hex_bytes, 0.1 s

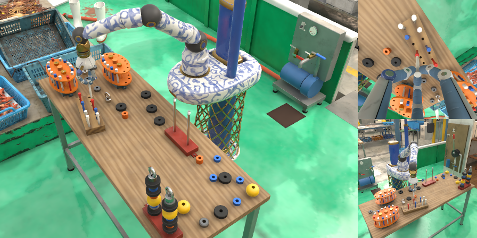R -431 1101 1501, -1 100 0, -81 0 58, 9, tips 0 -12 145, 11 6 146, -11 6 146. Base. Camera 1326, 1 67 74, 100 -1 0

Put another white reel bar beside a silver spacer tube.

6D78147B98057FF7E8D96800800800800800800800800800800800800
